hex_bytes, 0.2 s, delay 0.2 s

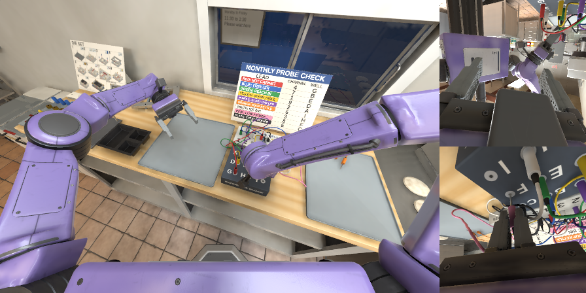R 176 482 296, 37 82 44, -76 0 65, 11. L -130 374 385, 61 33 -72, 79 -14 60, 94. Base. Head 0 52. Camera 594, 0 78 62, 100 0 0

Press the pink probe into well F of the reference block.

84980086B800800800FFF800800800800800800000800800800800800
